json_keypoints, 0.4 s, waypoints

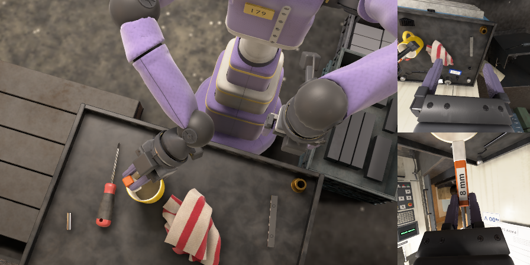R 505 -165 205, 59 -54 -61, 68 74 0, 17. L 369 84 320, 0 0 -100, 0 100 0, 68. Camera 557 -18 976, -22 -7 -97, -29 96 0
{"right": {"points": [434.7, -101.1, 277.9, 492.6, -179.1, 205.1, 517.6, -151.8, 205.2]}, "left": {"points": [369.2, 84.2, 440.0, 369.0, 128.3, 320.0, 369.0, 40.3, 319.9]}}

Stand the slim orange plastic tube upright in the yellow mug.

{"right": {"points": [434.4, -100.0, 226.1, 498.2, -172.7, 154.3, 511.7, -158.0, 154.2]}, "left": {"points": [369.1, 84.3, 439.9, 369.0, 128.4, 320.0, 369.0, 40.4, 319.9]}}
